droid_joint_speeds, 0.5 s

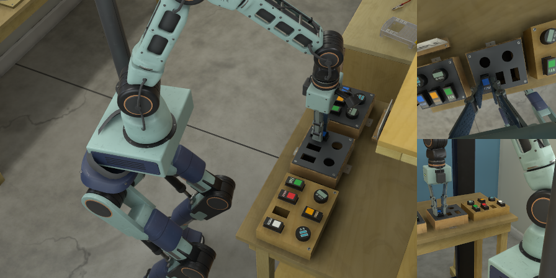R joints -18 23 -8 106 4 51 -160, 484 87 71, 0 0 -100, -22 -98 0, 21. Torso joints 268. Camera 549 -845 1165, -25 59 -77, 96 28 -9

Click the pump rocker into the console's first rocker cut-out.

[0.01, 0.00, 0.01, 0.00, 0.00, 0.00, 0.00, 1.00, -0.002]
